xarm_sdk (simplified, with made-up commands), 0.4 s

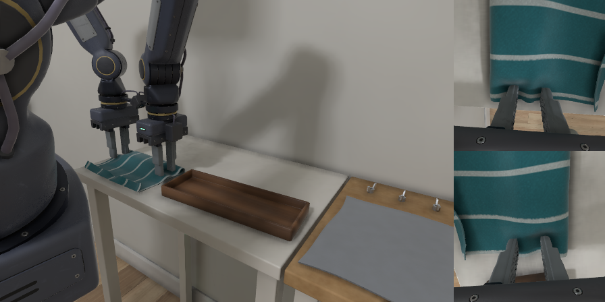R 415 40 25, 0 0 -100, 99 10 0, 26. L 399 217 24, 0 0 -100, -99 -10 0, 26. Camera 43 -472 296, 71 62 -34, 66 -75 3
right.set_servo_cartesian([415.3, 40.1, 24.6, 179.9, -0.2, 95.8])
right.set_gripper_position(201)
left.set_servo_cartesian([398.6, 216.8, 23.6, 180.0, 0.1, -84.1])
left.set_gripper_position(201)

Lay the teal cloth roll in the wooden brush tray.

right.set_servo_cartesian([415.3, 39.9, 14.6, 179.8, -0.1, 95.8])
right.set_gripper_position(124)
left.set_servo_cartesian([398.7, 216.9, 14.3, 180.1, 0.1, -84.1])
left.set_gripper_position(123)
